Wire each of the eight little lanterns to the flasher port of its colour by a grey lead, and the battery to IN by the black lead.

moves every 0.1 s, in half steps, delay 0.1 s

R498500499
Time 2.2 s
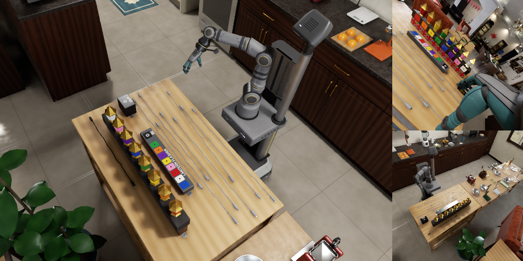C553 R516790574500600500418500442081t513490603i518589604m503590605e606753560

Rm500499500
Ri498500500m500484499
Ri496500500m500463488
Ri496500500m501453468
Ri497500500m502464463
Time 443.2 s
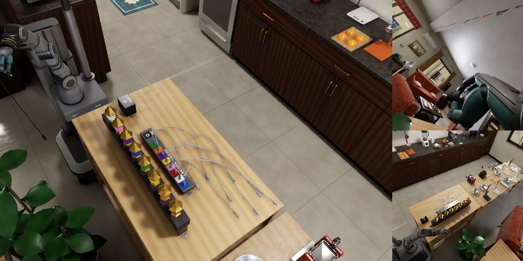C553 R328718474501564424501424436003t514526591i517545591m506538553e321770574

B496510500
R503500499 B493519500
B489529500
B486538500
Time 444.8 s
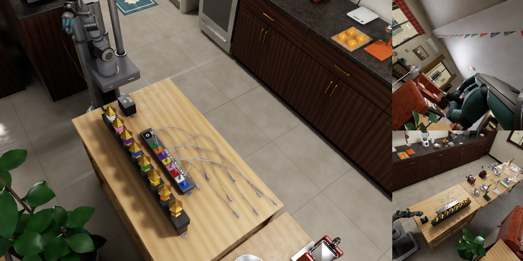C553 R374718542501564424501424436005t515525591i517546591m506538553e366770640

B482550500
B485542500
B488534499
B491524499
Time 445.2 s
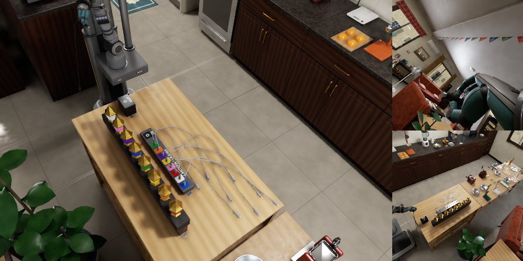C553 R386718559501564423501423436005t515525591i517546591m506538553e379770658

B495515500
B497507499
B498506493
B497511482
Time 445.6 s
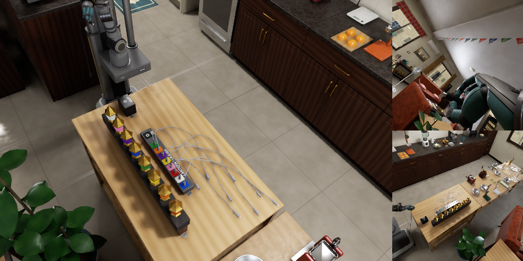C553 R389719564501564424501424436005t515525591i517546591m506538553e383770664

B495521469
B492530457
B490537446
B489543437
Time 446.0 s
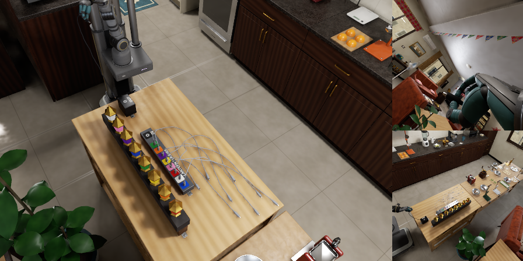C553 R383719570494565424495424436005t515525591i517546591m506538553e386770669

B489549429
B488553422
B487556418
B487558415
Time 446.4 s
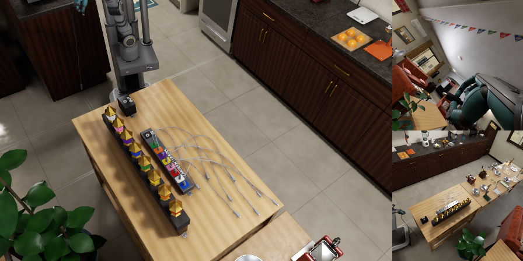C553 R373719586479564427482424438005t515525591i517546591m506538553e395770682

B487559414
B487558415
B488556419
B488553424
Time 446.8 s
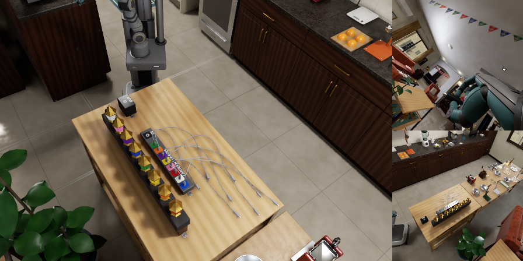C553 R365718608462564434468424444005t515525591i517546591m506538553e409770696

B489548430
B490542438
B491535448
B493528459
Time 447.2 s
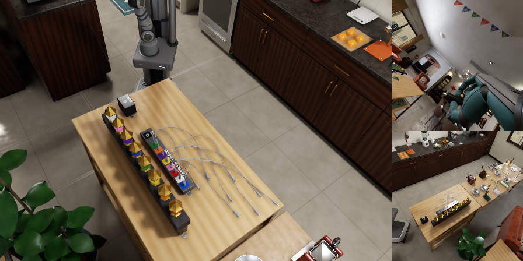C553 R364718623451564441459423450005t515525591i517546591m506538553e424770704

B495520470
B497511483
B498505492
B498506490
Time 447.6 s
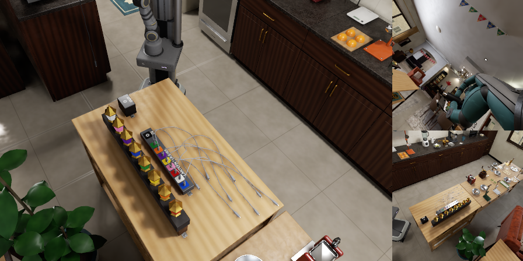C553 R364718632446564446455423454005t515525591i517546591m506538553e431770706

B497514480
B495523467
B494532455
B493539444
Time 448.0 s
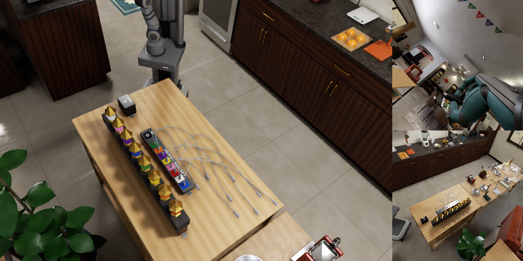C553 R363719636443565449452424457005t515525591i517546591m506538553e435770707

B493545435
B492549428
B491553422
B491557417
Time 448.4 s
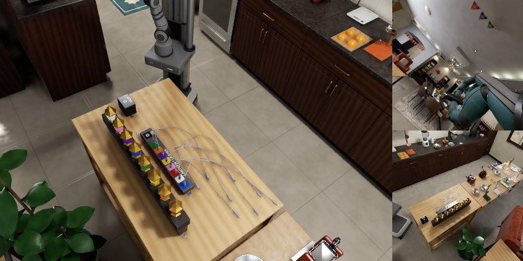C553 R366719651435564459446424465005t515525591i517546591m506538553e448770709

B491559415
B491559414
B491557416
B492555420
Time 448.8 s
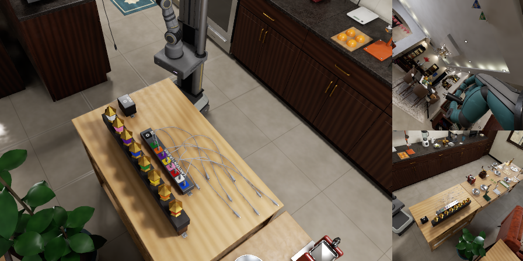C553 R374718670428564475439423479005t515525591i517546591m506538553e467770708

B492551426
B492546432
B493540441
B494534451
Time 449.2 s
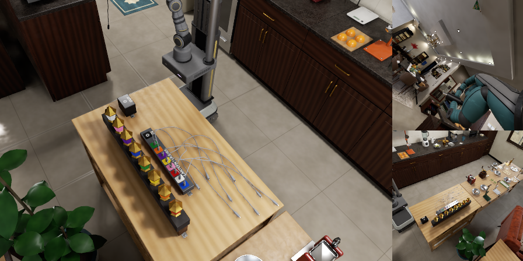C553 R385718687424564492436423493005t515525591i517546591m506538553e483770702

B495526462
B496517474
B498508487
B500505496
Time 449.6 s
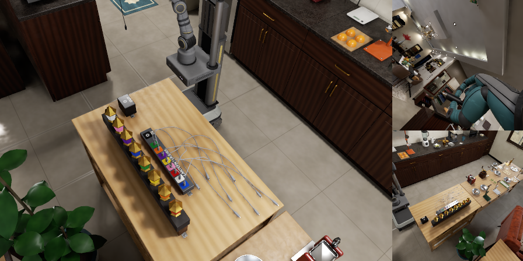C553 R391718693423564500436423500005t515525591i517546591m506538553e491770698

B501509500
B501519501
Rt499502498i500495497 B501528501
B502537501
